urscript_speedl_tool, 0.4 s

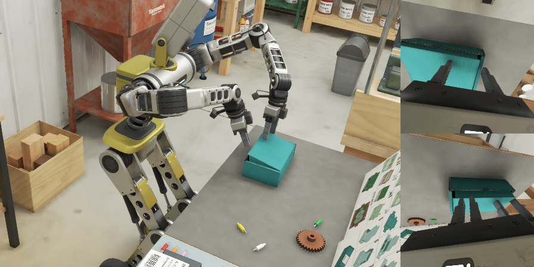R 248 895 1417, 41 91 3, 8 -7 99, 12. L 349 922 1530, -7 99 -13, 50 15 86, 68. Base. Camera 1020, 5 53 85, 100 -9 0

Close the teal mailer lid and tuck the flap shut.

speedl(in_tool([0.007, -0.191, -0.067, 0.54, -0.22, -0.96]), a=5) # right
rq_move(209) # right
speedl(in_tool([0.006, 0.005, 0.026, -0.53, -0.02, -0.17]), a=5) # left
rq_move(169) # left
set_base([0.000, 0.000, 0.000])
